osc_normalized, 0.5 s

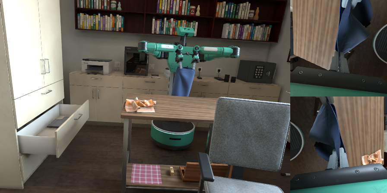R 443 -57 712, 44 13 -89, 89 -1 45, 7. L 443 70 713, 44 -14 -89, -90 -1 -44, 3. Base. Camera 2368 -402 909, -97 0 -26, -1 100 6

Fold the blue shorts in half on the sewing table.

[0.178, 0.001, -0.563, -0.002, 0.139, 0.000, 0.91, 0.180, -0.003, -0.557, -0.003, 0.142, 0.000, 0.91, 0.000, 0.000, 0.000]
